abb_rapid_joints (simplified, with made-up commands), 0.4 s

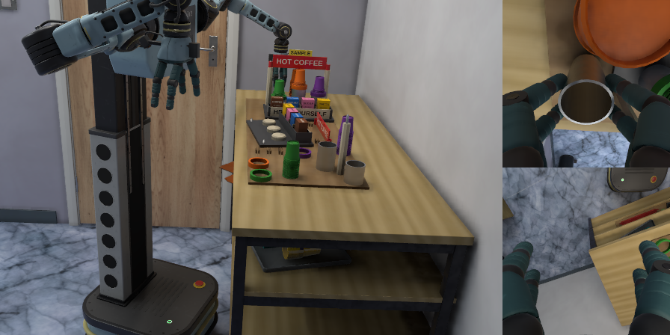R joints -47 80 73 124 99 -115 -63, 319 -410 309, 0 0 -100, 0 100 0, 112, tips 19 -66 131, 19 66 131, -19 66 131, -19 -66 131. L joints 52 109 -86 77 -69 62 -101, 230 687 102, 0 0 -100, 43 -90 0, 39, tips 19 27 130, 19 -28 131, -19 -28 131, -19 28 131. Torso joints 778. Base. Camera 857 -1427 619, -30 87 -39, 94 35 6
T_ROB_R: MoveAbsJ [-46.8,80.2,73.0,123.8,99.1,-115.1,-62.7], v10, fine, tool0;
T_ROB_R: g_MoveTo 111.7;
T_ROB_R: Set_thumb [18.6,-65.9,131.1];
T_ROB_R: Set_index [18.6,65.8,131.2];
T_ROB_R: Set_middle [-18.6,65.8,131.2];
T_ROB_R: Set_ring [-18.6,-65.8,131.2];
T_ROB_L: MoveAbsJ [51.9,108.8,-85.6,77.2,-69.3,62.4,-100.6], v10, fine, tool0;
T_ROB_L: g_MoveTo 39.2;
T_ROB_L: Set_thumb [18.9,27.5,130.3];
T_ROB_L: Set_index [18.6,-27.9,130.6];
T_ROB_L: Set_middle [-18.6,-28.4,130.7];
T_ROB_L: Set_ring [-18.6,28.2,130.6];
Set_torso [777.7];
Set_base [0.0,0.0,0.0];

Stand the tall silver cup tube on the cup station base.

T_ROB_R: MoveAbsJ [-46.7,80.3,73.0,123.7,99.2,-115.1,-62.7], v10, fine, tool0;
T_ROB_R: Set_thumb [18.6,-65.8,131.2];
T_ROB_R: Set_index [18.6,65.7,131.2];
T_ROB_R: Set_middle [-18.6,65.7,131.2];
T_ROB_R: Set_ring [-18.6,-65.7,131.2];
T_ROB_L: MoveAbsJ [54.5,114.3,-76.9,80.5,-72.1,73.3,-99.1], v150, fine, tool0;
T_ROB_L: g_MoveTo 24.7;
T_ROB_L: Set_thumb [18.7,19.0,128.6];
T_ROB_L: Set_index [18.6,-14.2,127.0];
T_ROB_L: Set_middle [-18.6,-13.7,127.1];
T_ROB_L: Set_ring [-18.6,14.3,127.0];
Set_base [0.0,-0.3,0.0];
